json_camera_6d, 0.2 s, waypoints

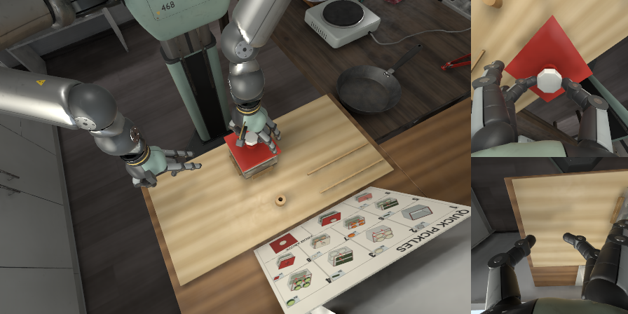R -203 58 664, 10 43 90, 88 -46 12, 45, tips 0 -32 144, 23 100 132, 0 30 146, -23 103 129. L 46 -60 704, 10 42 90, -94 -27 23, 37, tips 0 28 145, 23 -78 145, 0 -27 146, -23 -77 145. Base. Camera 761, -10 -43 -90
{"right": {"position": [-0.203, 0.058, 0.664], "rotation": [-0.461, -0.781, 0.422, 0.882, -0.457, 0.117], "gripper": 0.045, "thumb": [0.000, -0.032, 0.144], "index": [0.023, 0.100, 0.132], "middle": [0.000, 0.030, 0.146], "ring": [-0.023, 0.103, 0.129]}, "left": {"position": [0.046, -0.060, 0.704], "rotation": [-0.337, 0.866, -0.370, -0.936, -0.267, 0.229], "gripper": 0.037, "thumb": [0.000, 0.028, 0.145], "index": [0.023, -0.078, 0.145], "middle": [0.000, -0.027, 0.146], "ring": [-0.023, -0.077, 0.145]}, "base": [0.000, 0.000, 0.000]}

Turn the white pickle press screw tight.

{"right": {"position": [-0.204, 0.058, 0.664], "rotation": [-0.459, -0.779, 0.426, 0.882, -0.457, 0.115], "gripper": 0.045, "thumb": [0.000, -0.033, 0.144], "index": [0.023, 0.103, 0.128], "middle": [0.000, 0.031, 0.146], "ring": [-0.023, 0.102, 0.129]}, "left": {"position": [0.045, -0.060, 0.705], "rotation": [-0.720, 0.656, -0.229, -0.688, -0.627, 0.367], "gripper": 0.023, "thumb": [0.000, 0.020, 0.143], "index": [0.023, -0.078, 0.145], "middle": [0.000, -0.012, 0.142], "ring": [-0.023, -0.077, 0.145]}, "base": [0.000, 0.000, 0.000]}
